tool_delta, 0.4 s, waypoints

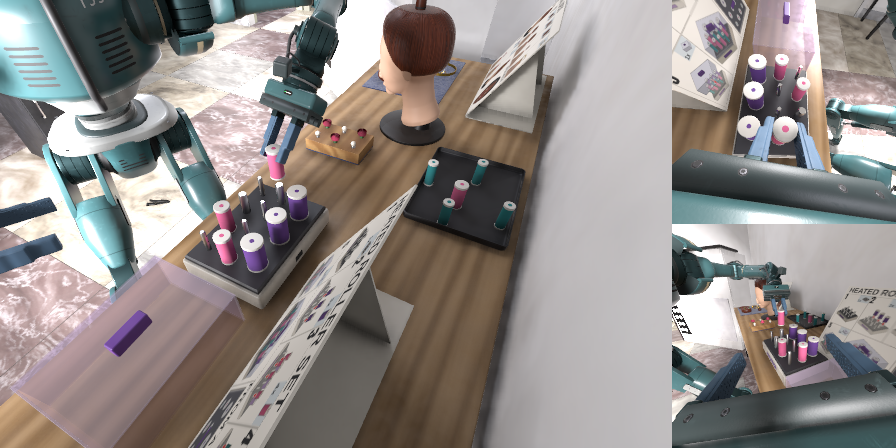R -383 335 315, 79 9 60, 60 -21 -77, 110. L -113 378 535, -39 75 -54, -81 0 59, 28. Base. Camera 550, 0 73 69, 100 0 0

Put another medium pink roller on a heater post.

R500500500 L486499516500500500493 B500500500
